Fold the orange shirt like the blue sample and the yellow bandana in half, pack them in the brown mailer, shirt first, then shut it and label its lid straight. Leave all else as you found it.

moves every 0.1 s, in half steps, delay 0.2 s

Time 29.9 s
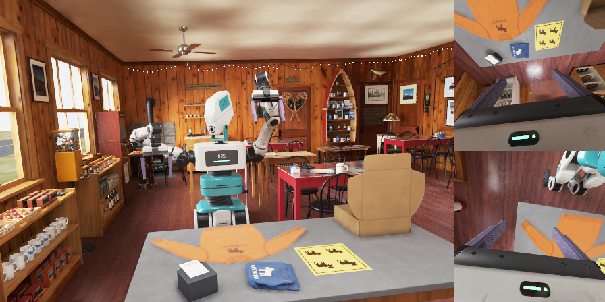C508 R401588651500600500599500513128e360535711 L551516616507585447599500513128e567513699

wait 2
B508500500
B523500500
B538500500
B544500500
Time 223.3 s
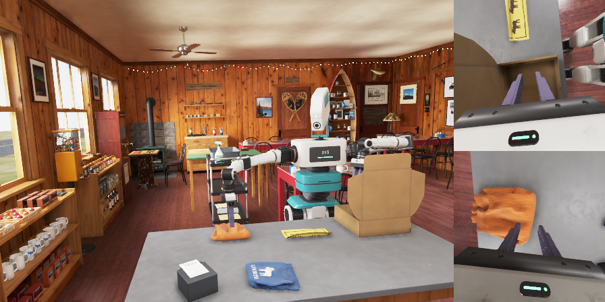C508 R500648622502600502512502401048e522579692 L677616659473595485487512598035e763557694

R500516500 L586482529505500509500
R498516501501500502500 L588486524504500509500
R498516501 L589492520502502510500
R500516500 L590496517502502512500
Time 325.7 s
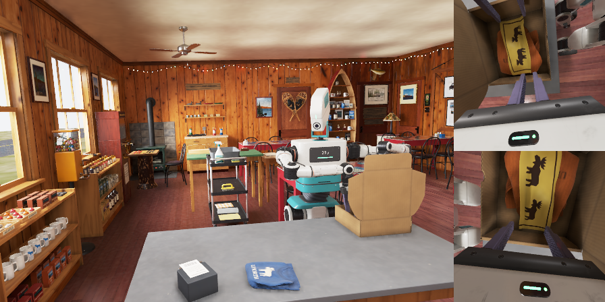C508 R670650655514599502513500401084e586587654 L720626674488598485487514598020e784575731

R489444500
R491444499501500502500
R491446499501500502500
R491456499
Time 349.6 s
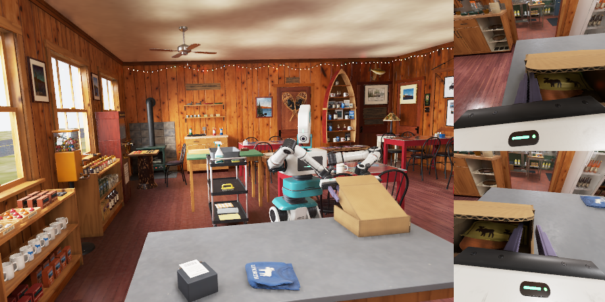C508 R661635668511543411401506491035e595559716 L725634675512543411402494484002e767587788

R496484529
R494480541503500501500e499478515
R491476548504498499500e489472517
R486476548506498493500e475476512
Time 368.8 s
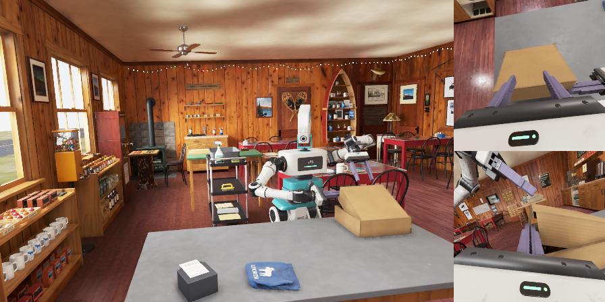C508 R666628679599500513511544411002e541628719 L696607669508580440401500487075e742562766

L510540436502500499500
R501500497 L510540436
R501500497 L508538437501500502500
R501500497 L509538439501500502500
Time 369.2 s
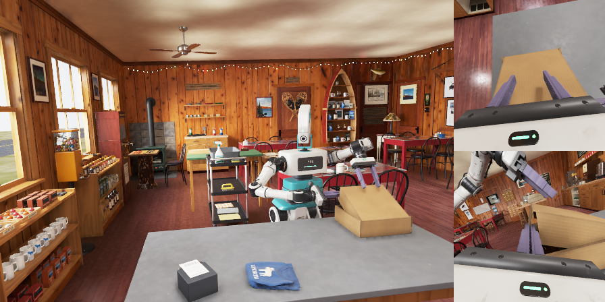C508 R665628679599500513512544411002e542628719 L698615655508582443401500487075e734567757

L508534443
R499498498 L507530450500500500500
R499498498 L504522464
L503514475500500500500
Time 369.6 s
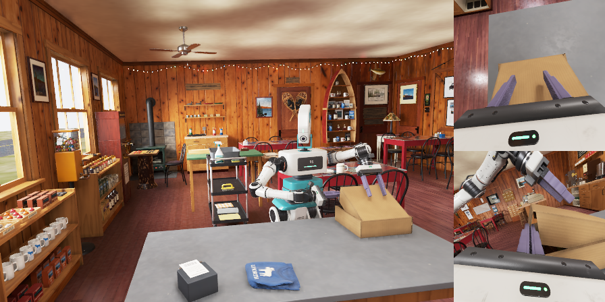C508 R666628678599500513512544411002e542628719 L700623642507583444401500487075e726574749

L501506487
R500500500
hold
hold
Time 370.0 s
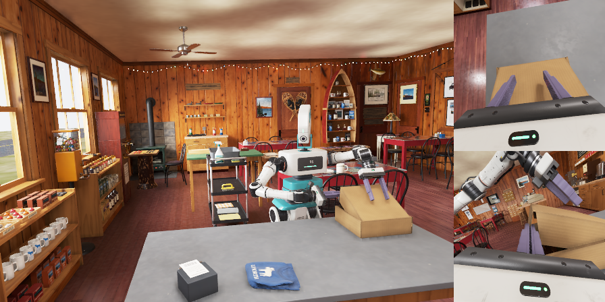C508 R666627678599500513512544411002e542628719 L700626637507583445401499487075e720578745

hold
L502502499
hold
L502506499
L500508500
L499510498
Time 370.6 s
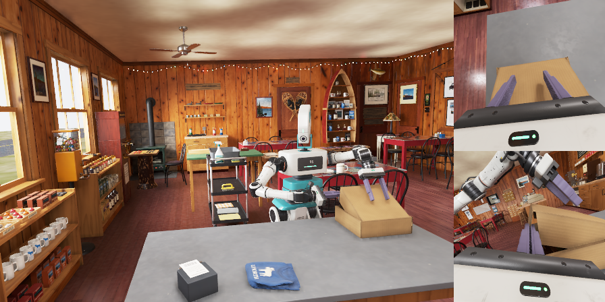C508 R666627678599500513512544411002e542628719 L700626637507583445401500487075e720578745

L499512498
L499512498
L501510497499498498500
L501510497
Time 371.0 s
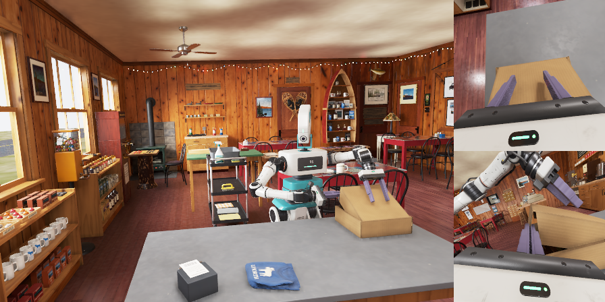C508 R666627678599500513512544411002e542628719 L700628637507583445401500487075e720579745

L499512498
L499510498
L499510498
L501512497
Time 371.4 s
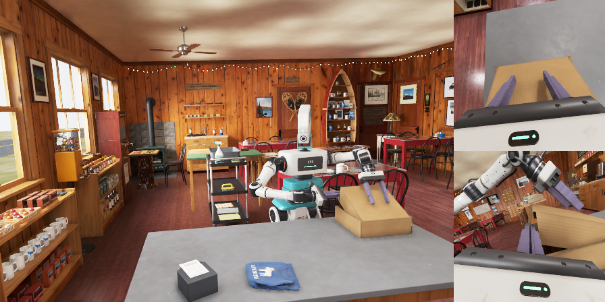C508 R666627678599500513512544411002e542628719 L700631637508583444401500486075e720580745

L501512497
L500510500
L500508500
L502508499
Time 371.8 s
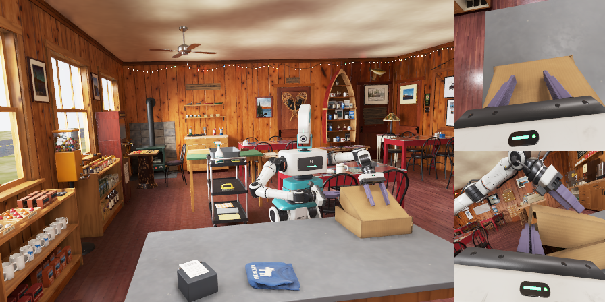C508 R666627678599500513512544411002e542628719 L700633636508583444401500486075e720582744

L500508500
L500508500
R500500500500500500500 L501500502
hold
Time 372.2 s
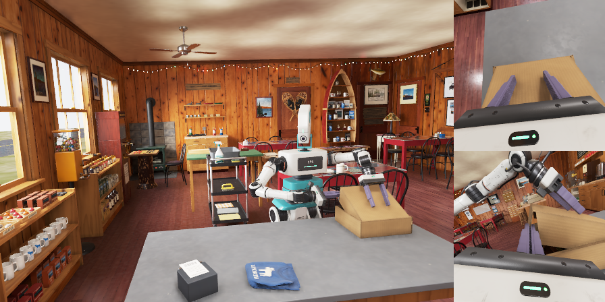C508 R666628678599500513512544411002e542628719 L701634636508582444401500486075e720582744

hold
hold
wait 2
R501500502504500500500 L498502501
R500498504511500502500
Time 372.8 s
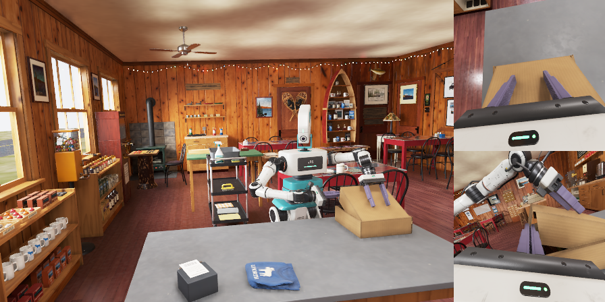C508 R666627678599499513512545411002e542628719 L701634636508583444401500486075e720582744

R498496507519500504500
R499494509523500504500
R499494509525500503500
R499492509527500503500
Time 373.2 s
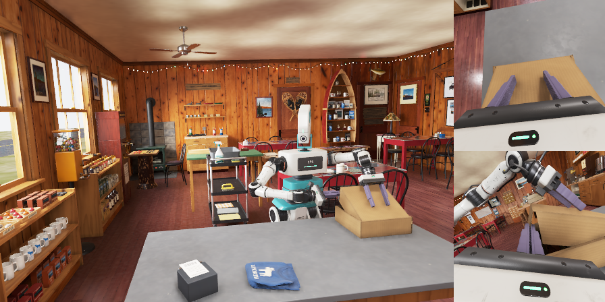C508 R665627679599500513511553416002e541627719 L700634636508583444401500486075e720582744

R499492509527500503500
R498492507525500503500
R498494507520500503500
R500494504513500501500
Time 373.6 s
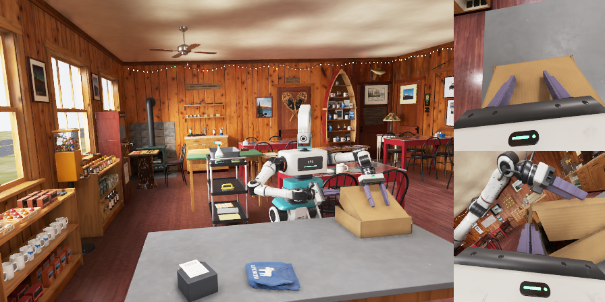C508 R665625681599500513509569428002e539625719 L700634636508583444401500486075e720582744

R499498503507500502500
hold
R500500500
hold
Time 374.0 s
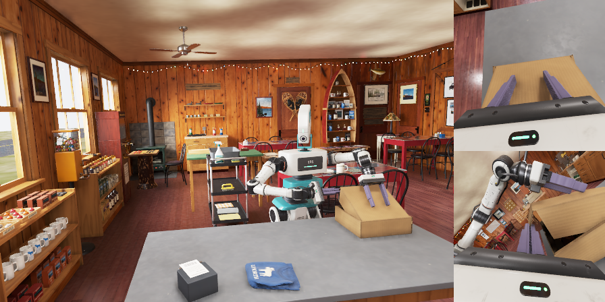C508 R665624682599500513508577437002e538623720 L700634636508583444401500486075e720582744

R500500500500500500530
hold
hold
hold
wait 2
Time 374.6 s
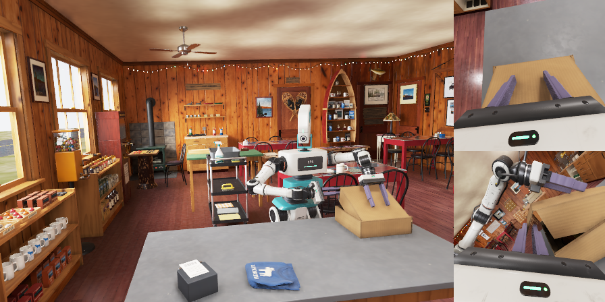C508 R665624682599500513508577437025e538623720 L700634636508583444401500486075e720582744

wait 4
R478496500
R456490502
R455484511500498506500
R467476521501494513500
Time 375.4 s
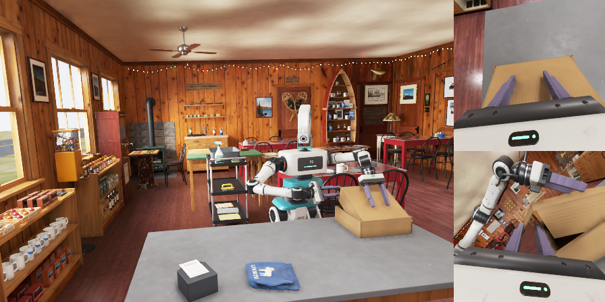C508 R663624682599500513508577437032e537623720 L701634636508583444401500486075e720582744

R481470529501490519500
R488470530504490522500
R494480519503494514500
R498494507
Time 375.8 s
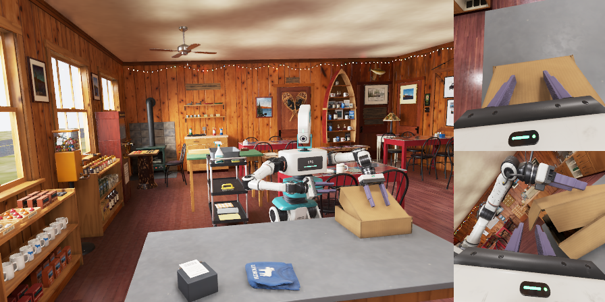C508 R655619686598508516504578438032e531616723 L700634636508583444401500486075e720582744

hold
hold
R514494497500498506468
R528488496501494515500
